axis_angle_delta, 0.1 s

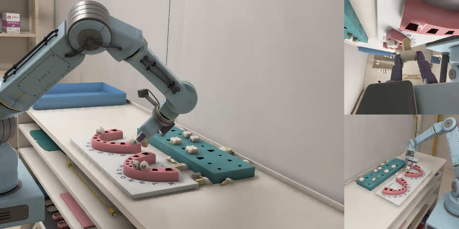R 497 -72 107, -18 69 -70, -81 -50 -29, 28. Base. Camera -87 -1200 471, 50 84 -23, 87 -50 6

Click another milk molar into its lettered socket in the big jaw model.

position: -2.1 -1.8 -0.4; rotation: -0.04 0.91 -0.41 15.3; gripper: 0.0
base: 0.0 0.0 0.0
